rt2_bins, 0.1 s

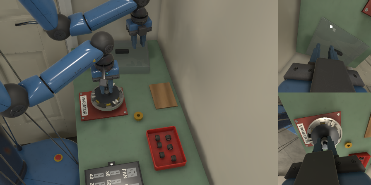R 399 142 90, 0 0 -100, 93 37 0, 19. L 479 399 110, 0 0 -100, -86 -50 0, 28. Base. Camera 603 -538 908, -7 64 -76, 99 16 3

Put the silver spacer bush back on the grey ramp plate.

0 128 128 128 128 128 127 255 128 128 128 128 128 128 179 128 128 128
